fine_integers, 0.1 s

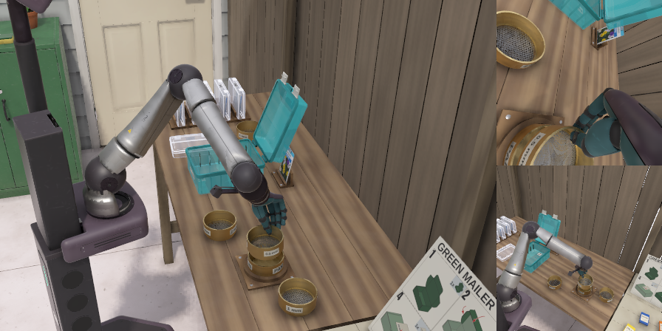R 403 -334 107, 11 -30 -95, 69 71 -15, 0, tips 14 40 124, 17 52 125, 5 51 124, -12 45 121, -28 49 109. Base. Camera -308 -1398 1117, 44 72 -53, 86 -51 0
40271,-33414,10669,10598,27050,-3561,0,1413,3976,12372,1668,5201,12546,451,5132,12440,-1195,4473,12104,-2760,4907,10903,0,0,0

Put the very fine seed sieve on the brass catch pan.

40489,-33568,9932,10675,27487,-3722,0,1662,6043,11478,1943,3636,11874,412,4744,12291,-1180,4403,12074,-2707,4883,10892,-3,-5,0
